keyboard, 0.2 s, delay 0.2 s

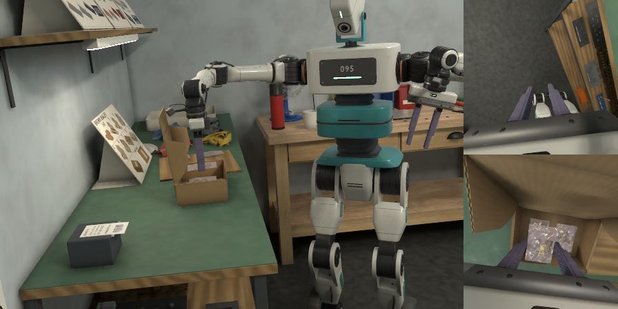R -143 455 1623, 0 100 2, -8 -2 100, 71. L 534 397 1458, -25 97 7, -93 -26 25, 40. Base. Camera 568, -2 26 97, 100 8 0

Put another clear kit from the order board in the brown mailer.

R> x10
